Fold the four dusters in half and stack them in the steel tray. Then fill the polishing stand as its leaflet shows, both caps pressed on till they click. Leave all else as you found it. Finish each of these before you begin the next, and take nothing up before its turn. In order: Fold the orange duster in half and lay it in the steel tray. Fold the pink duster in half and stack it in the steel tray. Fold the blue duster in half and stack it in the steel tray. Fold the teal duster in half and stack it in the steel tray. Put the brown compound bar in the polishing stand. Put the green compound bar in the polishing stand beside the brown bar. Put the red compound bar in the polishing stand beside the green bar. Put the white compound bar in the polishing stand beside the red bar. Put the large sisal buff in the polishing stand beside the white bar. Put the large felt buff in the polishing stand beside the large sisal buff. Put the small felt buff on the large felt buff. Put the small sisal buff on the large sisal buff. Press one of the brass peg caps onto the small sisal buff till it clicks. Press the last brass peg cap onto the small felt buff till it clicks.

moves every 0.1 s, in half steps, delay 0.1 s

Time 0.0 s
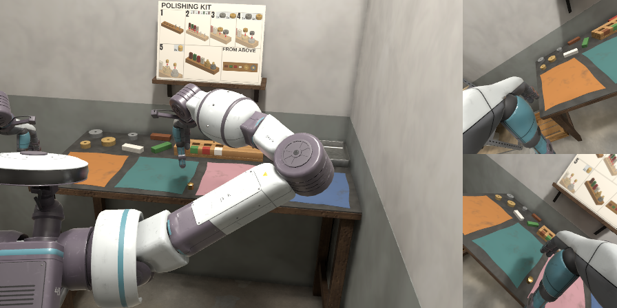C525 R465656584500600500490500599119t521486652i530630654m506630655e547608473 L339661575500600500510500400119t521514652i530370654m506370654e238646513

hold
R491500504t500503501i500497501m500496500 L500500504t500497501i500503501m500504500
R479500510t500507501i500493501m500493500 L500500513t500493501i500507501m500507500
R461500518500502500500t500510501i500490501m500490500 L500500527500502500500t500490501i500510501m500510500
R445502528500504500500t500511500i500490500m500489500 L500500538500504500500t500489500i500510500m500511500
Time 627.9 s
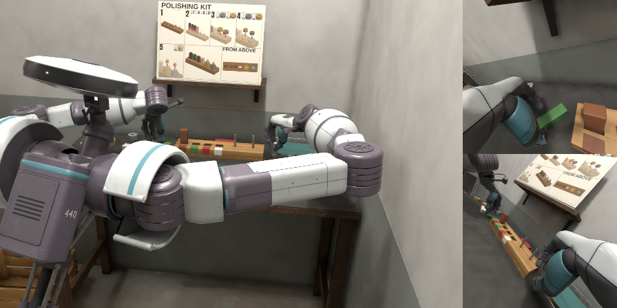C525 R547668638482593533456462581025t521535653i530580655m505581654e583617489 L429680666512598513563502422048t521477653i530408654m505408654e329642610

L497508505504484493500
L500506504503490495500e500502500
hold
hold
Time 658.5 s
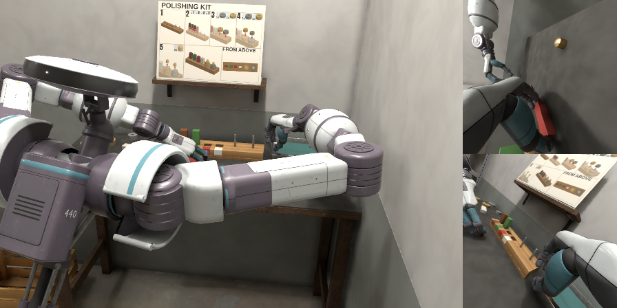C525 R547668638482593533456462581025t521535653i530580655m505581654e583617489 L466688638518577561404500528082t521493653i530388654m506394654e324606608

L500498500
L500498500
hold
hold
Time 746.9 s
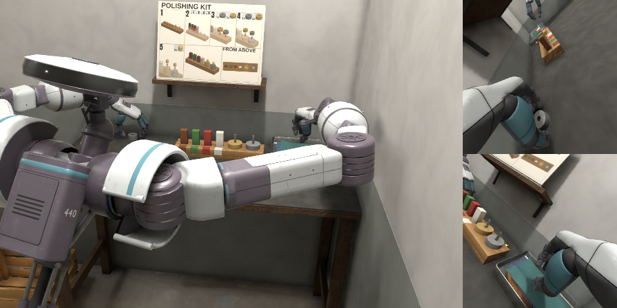C525 R575664651494593537472463588025t521535653i530580655m505581654e580614497 L395688700497598518401500485055t521479653i530405655m505404654e305623600

Lt500491500i500511500m500511500
Lt500491500i500511500m500511500
Lt500502500i500501500m500499500
Lt501498499i500501499m500498500
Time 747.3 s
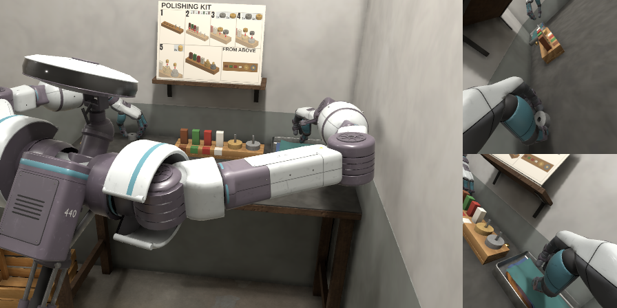C525 R575664651494593537472463588025t521535653i530580655m505581654e580614497 L395688700497598518401500485034t521471654i530417655m505416655e305623600

Lt501495498i500501498m501498499
Lt501495499i500502499m501501500
Lt500497500i500503500m500502500
hold
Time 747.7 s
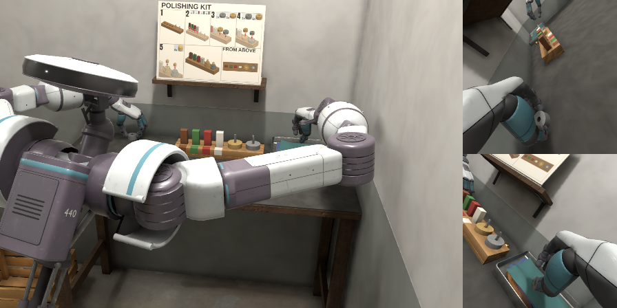C525 R575664651494593537472463588025t521535653i530580655m505581654e580614497 L395688700497598518401500485034t522470653i530416654m506414654e305623600

hold
Lt500496499i499503499m500502499
Lt500495499i499503499
hold
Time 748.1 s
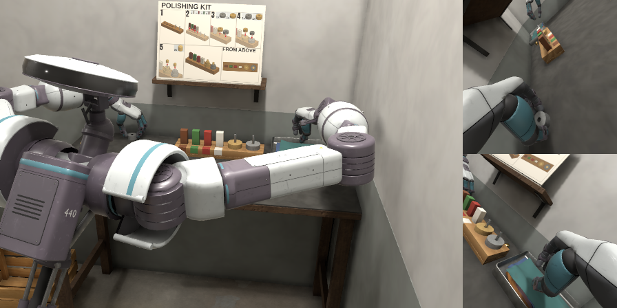C525 R575664651494593537472463588025t521535653i530580655m505581654e580614497 L395688700497598518401500485034t521471653i530417655m506415655e305623600

hold
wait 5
L501492494500498500500
L505480487500496500500e488484492
L508466480500494500500e485480490
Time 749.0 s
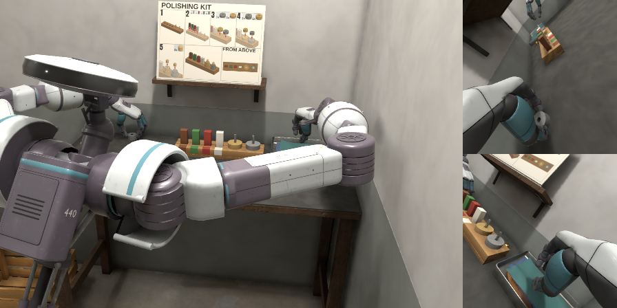C525 R575664652494593537472463588025t521535653i530580655m505581654e580614497 L396687700497598518401499485033t521470653i529417654m506416654e305623600

L512458472498494499500e485480490
L515456467498492499500e480478485
L520458465499490497500e482474486
L527464460500488500500
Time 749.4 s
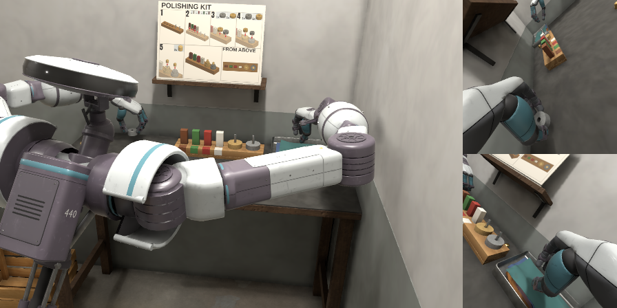C525 R575664651494593537472462588025t521535653i530580655m505581654e580615497 L398679694496598517402500480033t521470653i529417654m506416654e301618597

L534470457500486500500t500495499i500504499
L537474454500484500500t500494499m500502500
L542472454498484499500
L549474453498484499500
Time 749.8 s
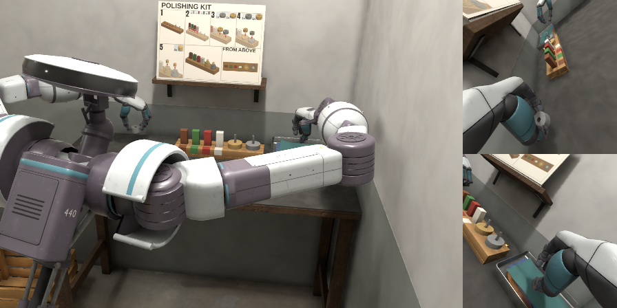C525 R575664651494593537472463588025t521535653i530580655m505581654e580614497 L404672685495598517405500470033t521470653i530417654m506416654e298613595

L554476451500484500500t500494499e505476503
L556478452500484500500e513470505
L558478453500486500500
L560482454500486500500
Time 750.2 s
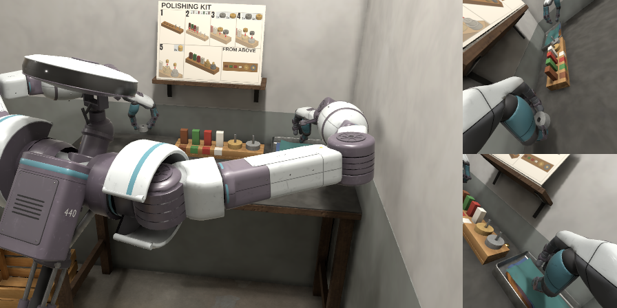C525 R575664652494593537472463588025t521535653i530580655m505581654e580614497 L415667674493598516409500458033t521470653i530418654m505416655e300608595

L562482458500484500500
L563486460500484500500e536474518
L566488464500484500500
L564488468500484500500
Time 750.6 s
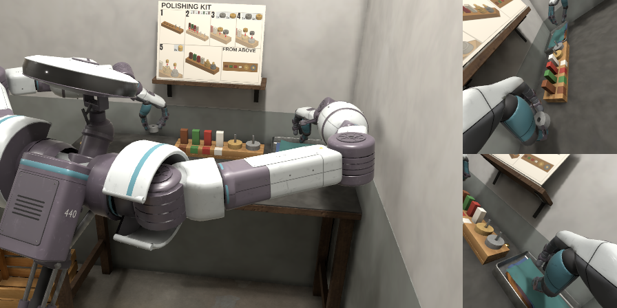C525 R575664651494593537472463588025t521535653i530580655m505581654e580614497 L428663665491598515415500448033t521470653i530418654m505416655e306604598

L564492472500484500500
L564494477500486500500e557478525
L564496481500486500500
L565496484500486500500
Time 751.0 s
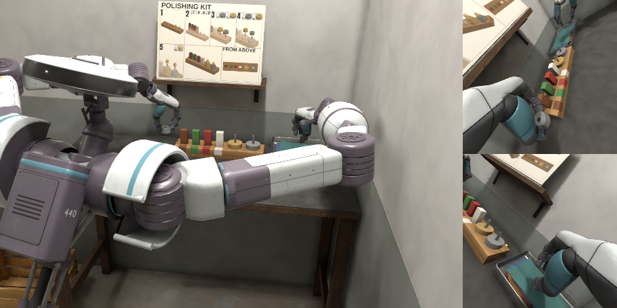C525 R575664651494593537472463588025t521535653i530580655m505581654e580614497 L442661658489598514421500438033t521470653i530418654m505416655e317599603

L564498485500486500500t500496500i500503500
L565498486500488500500e568482521
L568498486500488500500
L568496486503488499500
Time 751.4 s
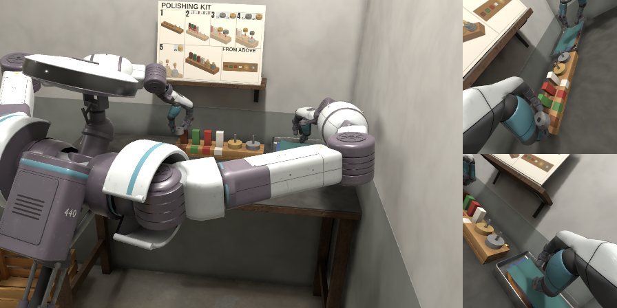C525 R575664651494593537472463588025t521535653i530580655m505581654e580614497 L456661655488599512428500430033t521470653i530418655m505416655e330596608

L570498486503486499500
L570498486500486500500e579482513
L572498487500488500500
L571496489502488501500
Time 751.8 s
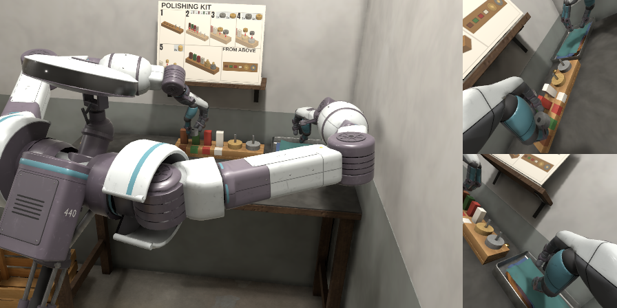C525 R575664652494593537472463588025t521535653i530580655m505581654e580614497 L471660652487599511436500423033t521470654i530418655m505416655e346593612

L571498489500486500500
L571498489500486500500e581490504
L570500491503488499500e579488500
L570498491503488499500e580492498
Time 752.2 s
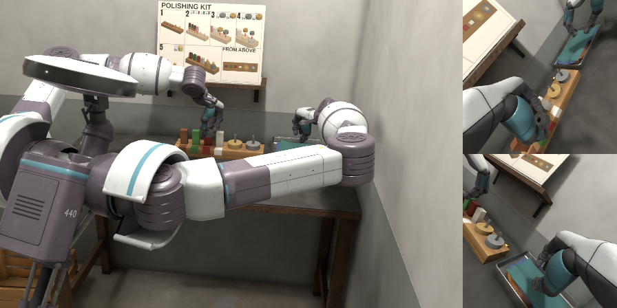C525 R575664651494593537472463588025t521535653i530580655m505581654e580615497 L487660649486599509444499417033t521470654i530418655m505416655e364592613

L569500493500488500500e582500497
L573500497500490500500e580500494
L576500501500492500500
L579498504503494499500
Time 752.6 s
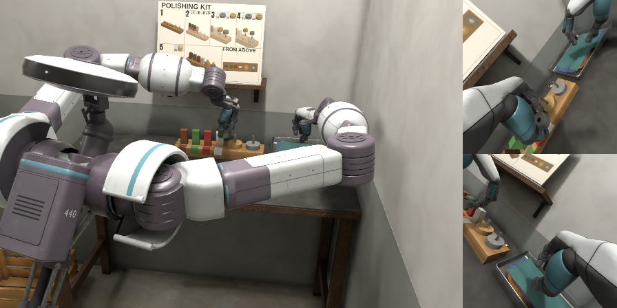C525 R575664651494593537472463588025t521535653i530580655m505581654e580615497 L502660648485599508451499413033t521470654i530418655m505416655e381591613

L577500508503494499500t500494498
L572502512501492498500e581506483
L565502518501492498500t501492498i500505499m500503499
L554500526503494499500
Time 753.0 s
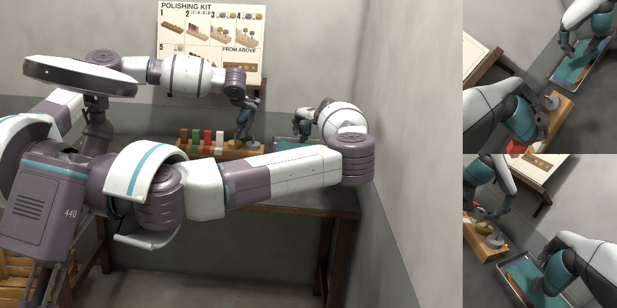C525 R575664651494593537472463588025t521535653i530580655m505581654e580614497 L518660649484599507456499410033t521470653i530417655m505416655e400593610

L543504531502496501500t500493499
L531506541
L521508547
L512508542
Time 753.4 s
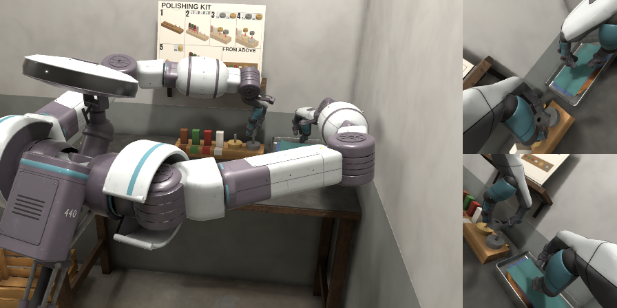C525 R575664651494593537472463588025t521535653i530580655m505581654e580614497 L528661656483598506459499409032t521469653i530418655m505416654e412597606

L507506530e515506497
L503504515
hold
hold
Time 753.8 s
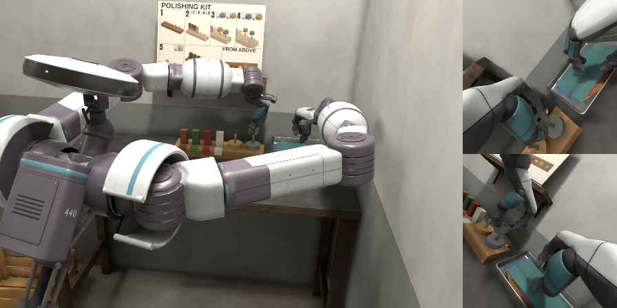C525 R575664652494593537472463588025t521535653i530580655m505581654e580614497 L531662662484598507459499409032t521469653i530418655m505416654e416599605

hold
hold
L501502498
L502506496
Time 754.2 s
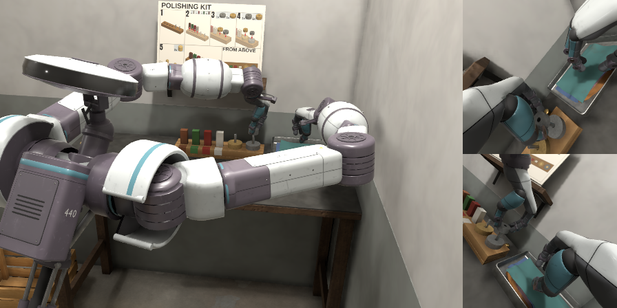C525 R575664651494593537472463588025t521535653i530580655m505581654e580614497 L530662662484598507459500409032t521469653i530418655m505416654e416599605

L502508496
L501510498
L500508500
L499508502
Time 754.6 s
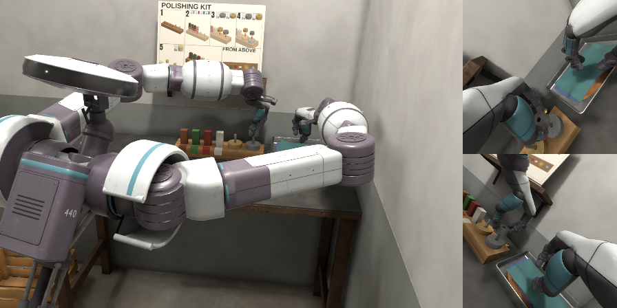C525 R575664651494593537472463588025t521535653i530580655m505581654e580614497 L531664662484598507459500409032t521469653i530418655m505416654e416600605

L499508502500498500500
L500508500
L500508500t501495499
L500508500i500504499
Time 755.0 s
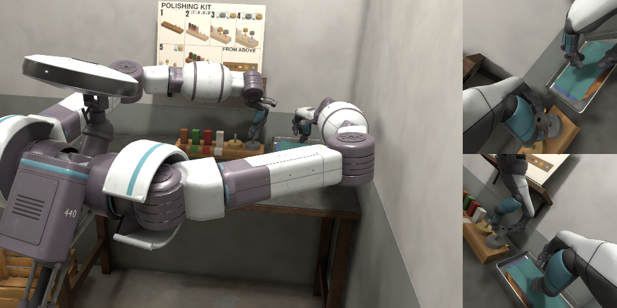C525 R575664651494593537472463588025t521535653i530580655m505581654e580614497 L531666662484598507460500408032t521469653i530418655m505416654e416601605

L500510500
L500510500
L500510500m500502500
L500508500
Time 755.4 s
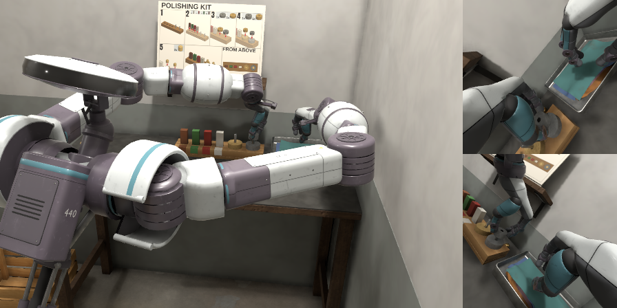C525 R575664651494593537472463588025t521535653i530580655m505581654e580614497 L531668662484598507460500408032t521470653i530418655m505416654e416602606

L500510500
L500510500
L500510500
L500510500
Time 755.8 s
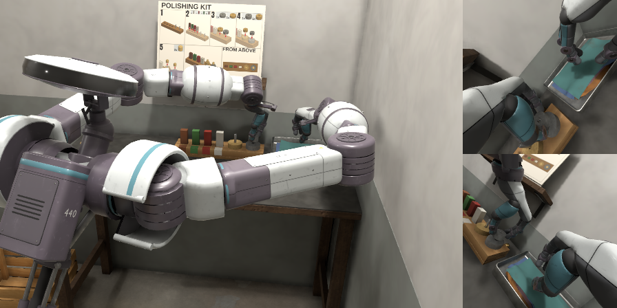C525 R575664651494593537472463588025t521535653i530580655m505581654e580614497 L531670662484598507460500408032t521470653i530418655m505416655e416603606

L500510500
L500510500
L500510500
L500510500
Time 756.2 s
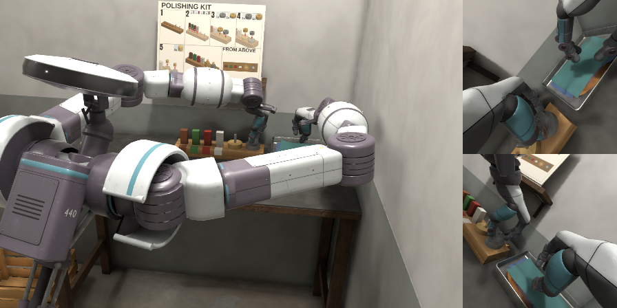C525 R575664651494593537472463588025t521535653i530580655m505581654e580614497 L531672662484598507460500408032t521470653i530418655m505416655e416604606

L500510500e503498499
L500510500
L500500500
hold
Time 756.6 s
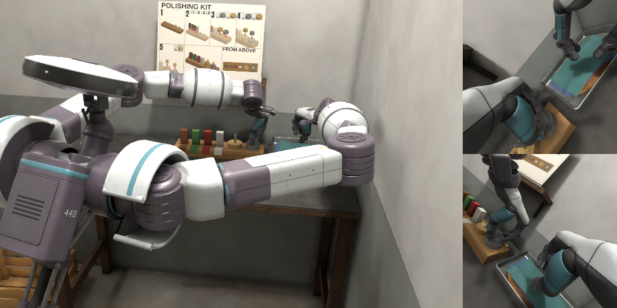C525 R575664651494593537472463588025t521535653i530580655m505581654e580615497 L531673662484598507460500408032t521470653i530418655m505416655e416604606

hold
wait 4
Lt500497500i500502500m500501500
Lt500501500i500499500m500499500
hold
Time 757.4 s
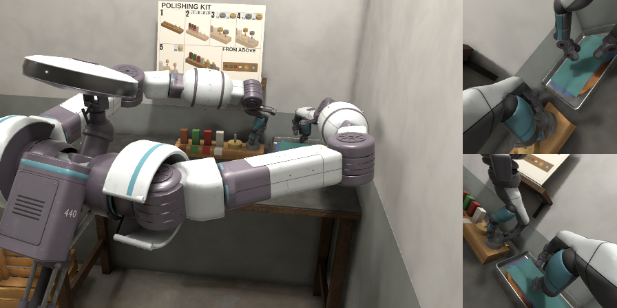C525 R575664651494593537472463588025t521535653i530580655m505581654e580615497 L531673662484598507460500408032t521470653i530418655m505416655e416604606

Lt500501500i500499500m500499500
Lt500501500i500499500m500499500
Lt500502500i500498500m500498500
Lt500505500i500494500m500494500
Lt501508500i500489500m500491500
Lt501510500i500487500m500489500
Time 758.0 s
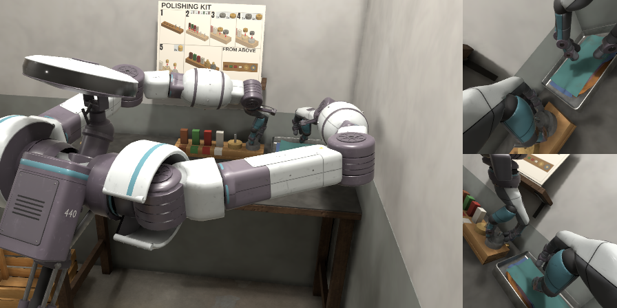C525 R575664651494593537472463588025t521535653i530580655m505581654e580615497 L531673662484598507460500408039t521474653i530415655m505413655e416604606

Lt501511500i500488499m501489499
Lt500507500
Lt500503500i500496500
Lm500499500
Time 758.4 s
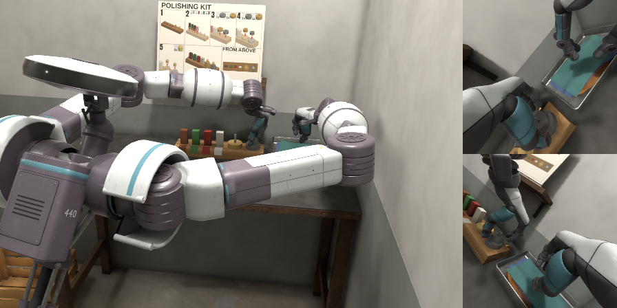C525 R575664651494593537472463588025t521535653i530580655m505581654e580615497 L531673662484598507460500408065t522485653i530400654m506400654e416604606

hold
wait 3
L498486499
L499470497
L500454496500502500500
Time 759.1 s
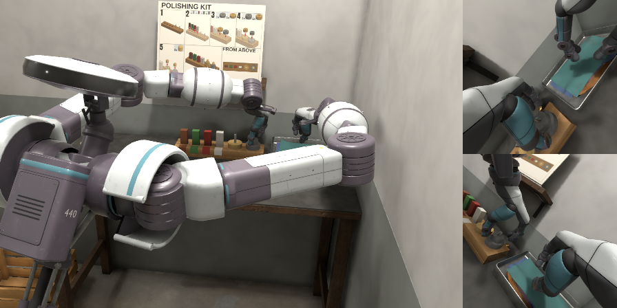C525 R575665652494593537472463588025t521535653i530580655m505581654e580615497 L530671662484598507460500408066t521486653i530399655m506399654e416604606

L498450490
L489458481
L478472468498500499500
L460484455e446472513
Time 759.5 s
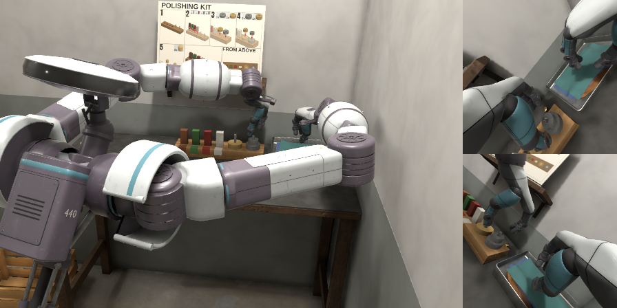C525 R575664651494593537472462588025t521535653i530580655m505581654e580615497 L529662659484598507459500409066t521486653i530399655m506399654e414599606

L442490446498502499500e428470517
L435494455498502499500e424476517
L434498471e431488516
L435500487496500498500e432492514
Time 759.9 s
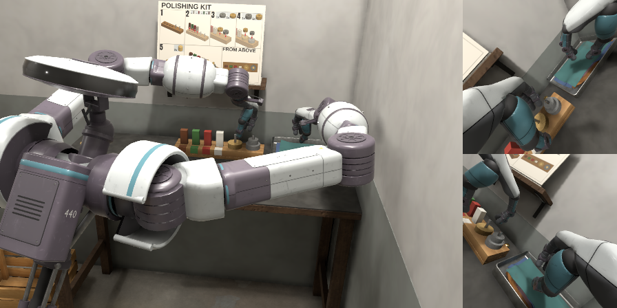C525 R575664651494593537472462588025t521535653i530580655m505581654e580615497 L517660649486599507458501409066t521486653i530399655m506399654e400594610

L436502494e431492512
L433502499e432496510
L432498501498500499500e428496508
L428502501496500498500e427500507
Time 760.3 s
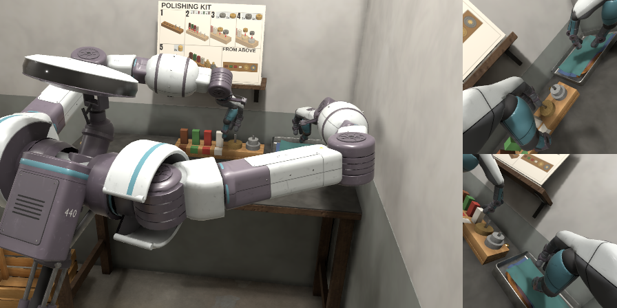C525 R575664652494593537472463588025t521535653i530580655m505581654e580614497 L503660648487599506458500409066t521486653i530399655m506399654e385592612

L428500501e426500505
L425502502498500499500e422504503
L425500502498500499500e418498498
L422500503498500499500e421498496
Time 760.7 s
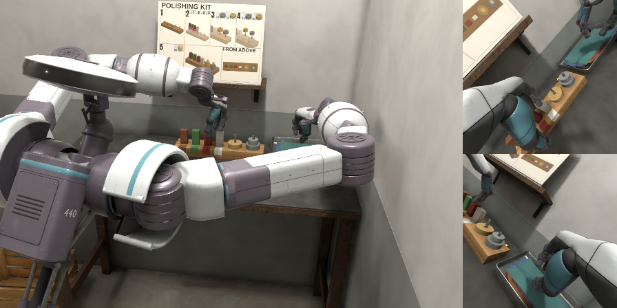C525 R575664651494593537472463588025t521535653i530580655m505581654e580615497 L487660648489599506458500409066t521486653i530399655m506399654e368592614

L421500505498500499500e418504494
L421500505e419508492
L421500505496500498500e421508488
L422500507e418506485
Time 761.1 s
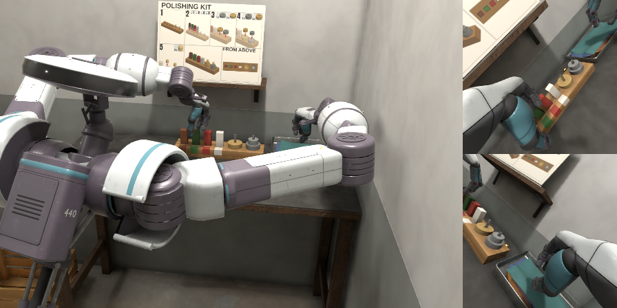C525 R575664651494593537472462588025t521535653i530580655m505581654e580614497 L470660649490599505457500409066t521486653i530399655m506399654e351593612

L422502507498502499500e421506482
L423500505498502499500
L423502505498500499500
L426502509498500499500
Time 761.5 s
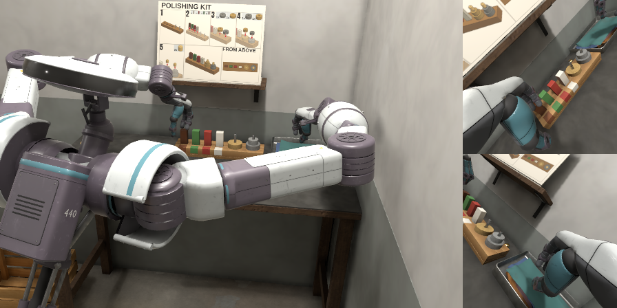C525 R575664651494593537472463588025t521535653i530580655m505581654e580615497 L453660650491600504457500410066t521486653i530399655m506399654e333594609

L427502510498500499500e434510475
L427502510498500499500e433510472
L427502510498500499500e434512471
L427506510498500499500e435514469
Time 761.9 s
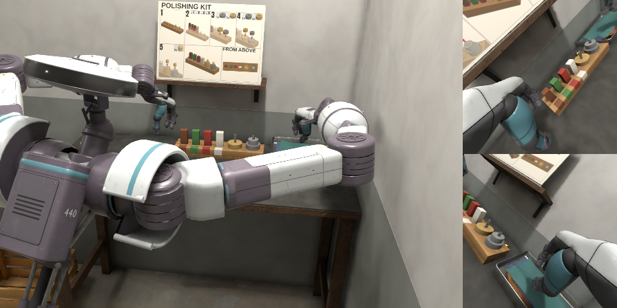C525 R575664651494593537472462588025t521535653i530580655m505581654e580614497 L437660653492600503457500410066t521486653i530399655m506399654e318598603

L427506512499500497500e434518466
L427506512e435520464
L426506514498500499500e440520464
L426508514498500499500e445516463
